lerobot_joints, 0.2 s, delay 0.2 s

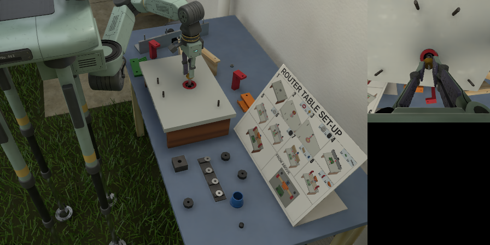R joints -70 104 62 130 61 101 106, 541 3 190, 0 0 -100, -13 99 0, 17. Torso joints 586. Base. Camera 187 -1051 1030, 21 67 -71, 96 -29 1
{"j1.pos": -69.8, "j2.pos": 104.4, "j3.pos": 61.7, "j4.pos": 130.1, "j5.pos": 60.6, "j6.pos": 101.0, "j7.pos": 105.6, "grip.pos": 14, "t1.pos": 585.7, "forward.pos": 0.0, "left.pos": 0.0, "turn_left.pos": 0.0}

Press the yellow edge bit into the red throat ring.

{"j1.pos": -69.8, "j2.pos": 103.6, "j3.pos": 63.0, "j4.pos": 131.1, "j5.pos": 61.8, "j6.pos": 100.3, "j7.pos": 105.4, "grip.pos": 8, "t1.pos": 585.8, "forward.pos": -0.1, "left.pos": 0.0, "turn_left.pos": 0.0}
